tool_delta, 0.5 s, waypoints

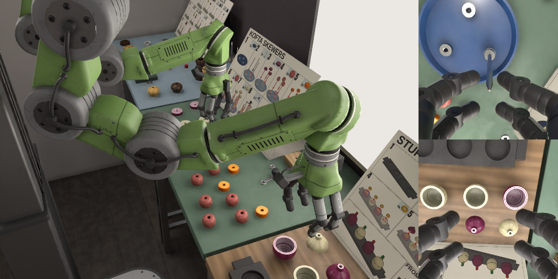R 194 592 544, 0 100 0, -42 0 91, 56, tips 18 -36 147, 18 36 147, -18 36 147, -18 -36 147. L 13 665 1025, -1 100 0, 67 1 74, 16, tips 18 16 147, 18 -16 147, -18 -16 147, -18 16 146. Base. Camera 795, 0 59 80, 100 1 0

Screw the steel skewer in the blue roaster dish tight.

R500500500500500500501t500500500i500500500m500500500r500500500 L511518500501499368501t500500500i500500500m500500500r500500500 B500500500
